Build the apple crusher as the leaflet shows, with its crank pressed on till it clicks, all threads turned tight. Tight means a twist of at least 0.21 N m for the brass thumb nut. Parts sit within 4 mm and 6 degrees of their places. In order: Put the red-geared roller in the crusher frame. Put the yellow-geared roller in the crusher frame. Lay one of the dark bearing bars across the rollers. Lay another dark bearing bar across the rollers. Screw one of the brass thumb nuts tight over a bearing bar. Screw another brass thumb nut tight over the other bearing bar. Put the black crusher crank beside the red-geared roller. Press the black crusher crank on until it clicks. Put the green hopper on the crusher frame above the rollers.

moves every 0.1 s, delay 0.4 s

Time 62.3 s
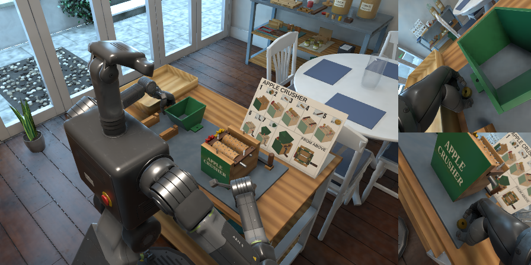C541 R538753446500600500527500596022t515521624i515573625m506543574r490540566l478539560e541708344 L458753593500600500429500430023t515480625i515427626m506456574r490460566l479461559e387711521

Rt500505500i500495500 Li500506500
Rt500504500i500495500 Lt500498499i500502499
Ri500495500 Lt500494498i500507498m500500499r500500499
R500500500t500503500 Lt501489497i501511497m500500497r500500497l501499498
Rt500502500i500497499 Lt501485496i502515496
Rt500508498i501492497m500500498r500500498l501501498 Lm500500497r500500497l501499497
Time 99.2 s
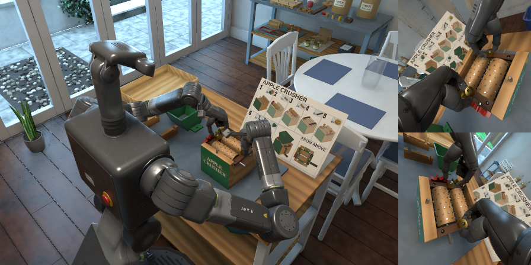C541 R543720479499600500496500600011t511529624i516565625m507545562r490543556l478542551e555701384 L518716505500600500402500480018t515476624i515430626m507456574r490460566l479461560e430706524

R508479491t502496500i500504500m500499504r500498503l501498502 L491490509
R513478486i499503500m500499506r500499503l500499502 L493493505
R514481485t502498500i499501500m500500506r500498506l500499504
R511486487t502499500m500500506r500499503l500499503 L498498500
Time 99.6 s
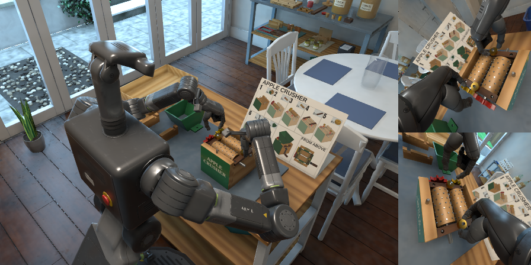C541 R544717479500600500497500600015t511526624i516568626m507545562r490543556l478542551e556700384 L514711509500600500402500480019t515477624i515430626m507456574r490460566l479461560e427703526

R506492493m500500505r500500502l501498504
Rt501500500m500499504r500500502l501499503
Rm499500502l501499504
Rm499500502r500500502l501500502
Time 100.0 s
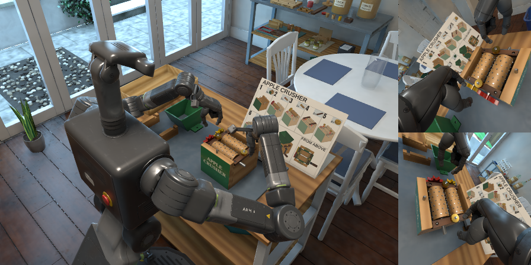C541 R549710473500600500497500600019t514523624i515570626m507544569r490541561l478540555e558696380 L513709511500600500402500480019t515477624i515430626m507456574r490460566l479461560e426703527

Rm500500501r500500502l500500502
Rr500500502l500500501
hold
Rr500499501
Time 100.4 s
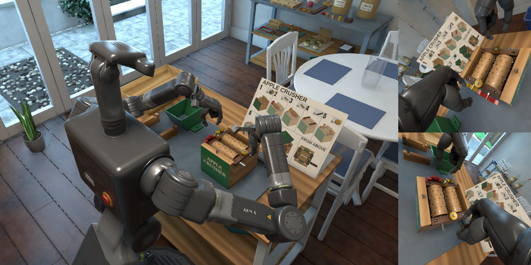C541 R550709473500600500497500600019t515523624i515570626m506544574r490541564l479539559e558696380 L513709511500600500402500480019t515477624i515430626m507456574r490460566l479461560e426703527

Rr500499501
Rt500499500i500502500m500500501
Rt500492502i501511502m499501512
Rt500479502i502522501m498511532
Rt500471499i505526499m498539546
Rt501474497i504522497m498559537
Ri506515497m502546517
Rm502527502
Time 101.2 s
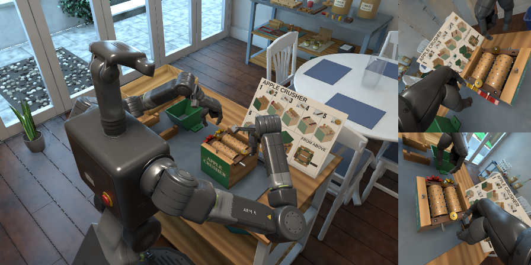C541 R550709473500600500497500600027t515518625i516578627m506543582r490540566l478539560e558696380 L513709511500600500402500480019t515477624i515430626m507456574r490460566l479461560e426703527

Rm502510499
Rm501506500
hold
Lt500501500i501498500m499500501
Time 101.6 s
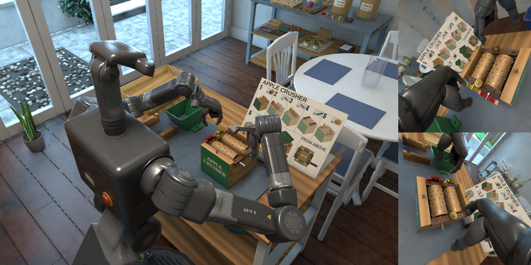C541 R550709473500600500497500600096t515489623i522605624m505599625r490540566l478539560e558696380 L513709511500600500402500480019t515477624i515430626m507456574r490460566l479461560e426703527

Lt500508501i501489501m499499512
Lt500521502i504477501m498490532
Lt500530500i504474500m499461547
Lt501527497i507477497m500440537
